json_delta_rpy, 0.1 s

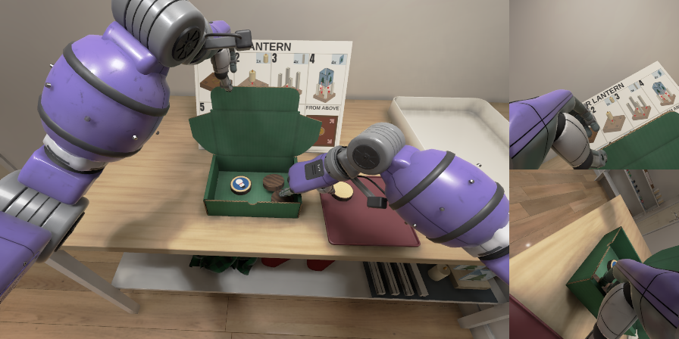R 526 -101 46, 37 -15 -92, -1 99 -16, 70, tips 15 -11 123, 15 105 124, 7 43 71, -10 40 66. L 620 77 284, 34 -13 -93, -94 -1 -35, 30, tips 15 -24 124, 21 -70 125, 4 -69 125, -12 -70 122. Base. Head 3 48. Camera 175 4 512, 67 3 -74, 5 -100 0

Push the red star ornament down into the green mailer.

{}
